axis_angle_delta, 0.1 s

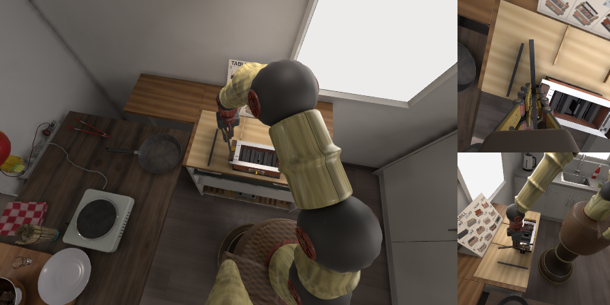R 477 391 172, 0 1 -100, 52 -86 0, 10. Base. Camera 34 220 1045, 38 14 -91, 36 -93 0

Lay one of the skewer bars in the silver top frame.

position: 0.5 -3.7 1.3; rotation: -0.02 -0.01 1.00 15.3; gripper: 0.0
base: 0.0 0.0 0.0
